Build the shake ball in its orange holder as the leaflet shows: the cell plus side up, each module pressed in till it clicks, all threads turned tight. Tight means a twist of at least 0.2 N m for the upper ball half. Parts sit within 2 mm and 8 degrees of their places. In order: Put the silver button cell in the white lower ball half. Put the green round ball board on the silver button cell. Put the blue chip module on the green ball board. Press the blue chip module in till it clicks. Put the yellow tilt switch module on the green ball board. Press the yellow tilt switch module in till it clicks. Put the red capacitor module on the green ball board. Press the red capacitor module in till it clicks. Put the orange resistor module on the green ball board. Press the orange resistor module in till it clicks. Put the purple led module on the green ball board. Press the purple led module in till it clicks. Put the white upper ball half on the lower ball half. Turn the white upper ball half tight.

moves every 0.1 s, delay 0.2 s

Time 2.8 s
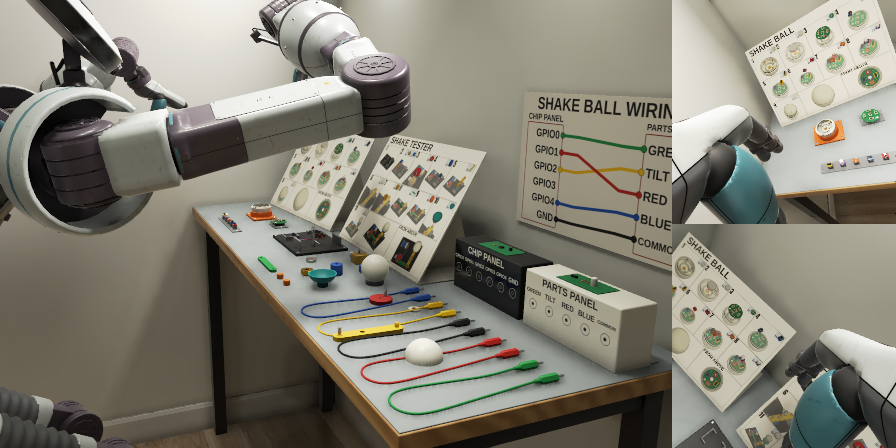C513 R488527643500600500571500570119t521486652i530630654m506630655e517510526 L385546692499600500430500429119t522514652i530370654m506370654e270554679

hold
R500498500 L500499500
R500495500e500504504 L500495500e501497500
R499490500e500506507 L500490500e501493500
R499486500e499502507 L500486500e501488499
R500483499e498497506 L499483499e501486499
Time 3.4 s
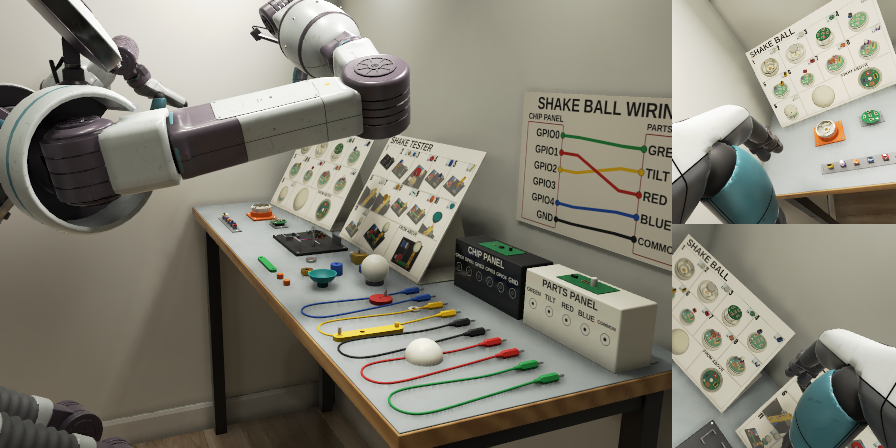C513 R488524643500600500571500570119t521486652i530630654m506630655e517511527 L385544692499600500430500429119t522514652i530370654m506370654e271552679

R500478499e497492505 L499479499e501482499
R500476500e497490506 L500476500e503481500
R500472500500500499500e496487507 L501472501e506480501
R500473500e496486506 L500472500e505480501
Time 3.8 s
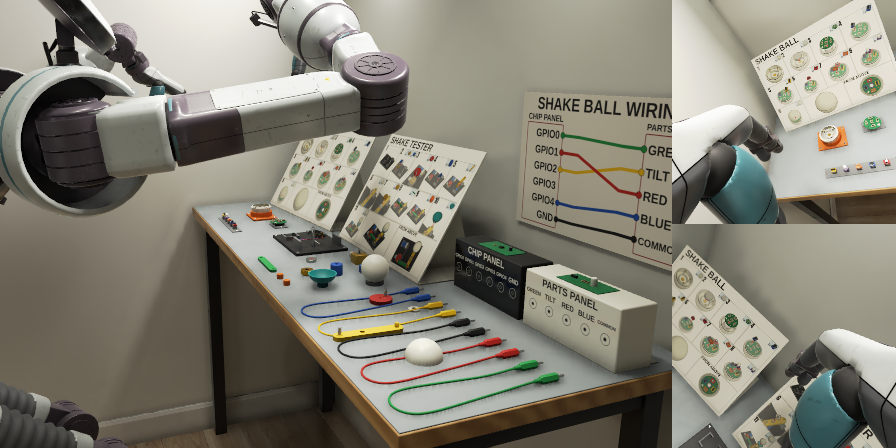C513 R488515643500600500571500570119t521486652i530630654m506630655e516508530 L385534691499600500430500429119t522514652i530370654m506370654e272545679

R500475500e497485504 L500474500501500500500e503480500
R500478500500500500500e497485503 L500477499e501480499
R499476500e497483503 L500477499e502480500
R500478500e497484502 L500478500e502482500
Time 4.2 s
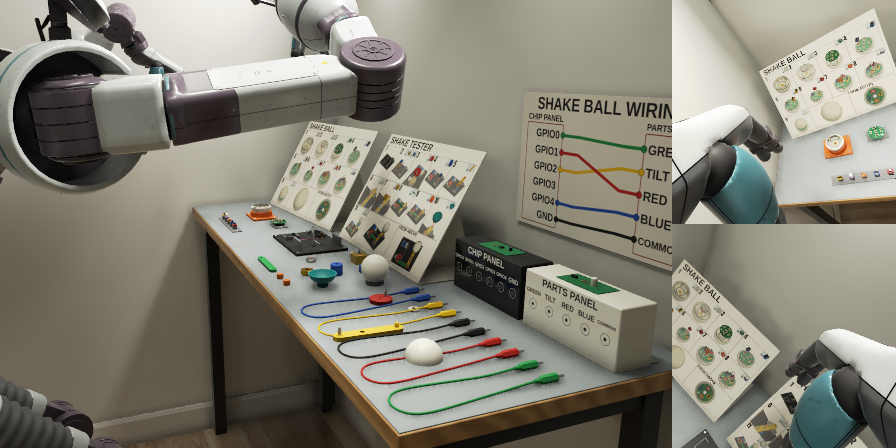C513 R488503642500600500571500570119t521486652i530630654m506630655e515502532 L385523691499600501430500429119t522514652i530370654m506370654e274536679

R500480500e497485501 L500480501e500482499
R500480500e497484501 L500480500e499480498
R500477500e497482501 L500477500500500499500e500479499
R500479500e497485501 L500479500e501482499
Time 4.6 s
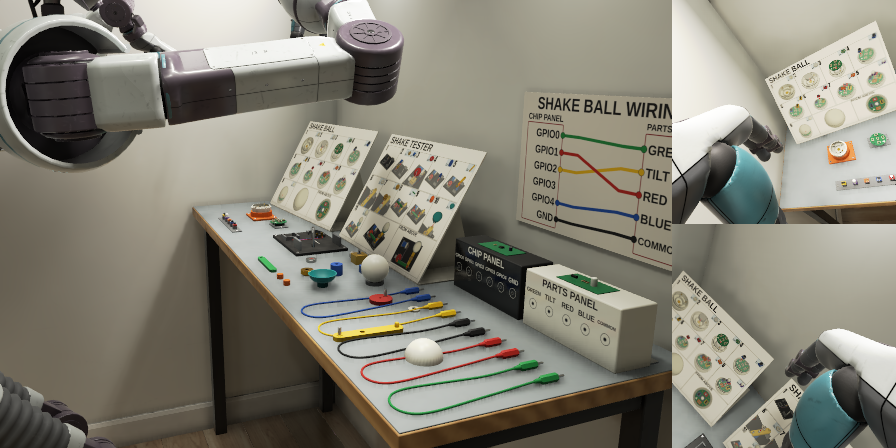C513 R488492643500600501571499570119t521486652i530630654m506630655e513495533 L385512691500600501429500429119t522514652i530370654m506370654e275527679

R499482500e497486501 L500481499e501483499
R499481500e497485500 L500481500e500482498
R500478500501500499500e496483500 L500479500e500479498
R500477500e496482499 L500479500e499478497
